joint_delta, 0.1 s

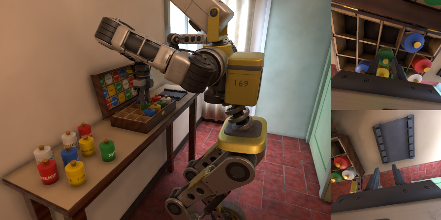R joints 121 74 -112 124 -79 92 -131, 344 -302 143, 0 0 -100, -1 -100 0, 34. L joints 115 8 -117 101 -68 64 -99, 379 -13 82, 0 0 -100, -2 -100 0, 34. Torso joints 319. Base. Camera -134 808 436, 41 -83 -39, -90 -43 -3

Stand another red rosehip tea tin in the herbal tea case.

L517510518501518522492500 B500500500
